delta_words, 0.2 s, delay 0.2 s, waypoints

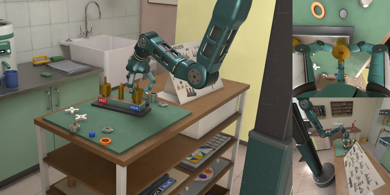R -22 464 1294, 0 100 0, 57 0 -82, 44, tips 0 -32 137, 26 15 137, -24 14 137. Base. Camera 568, 1 35 94, 100 -4 0

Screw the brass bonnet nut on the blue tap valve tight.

R down 1 away 1 cw 6 close 18t500511495i486492492m513493492 B500500500
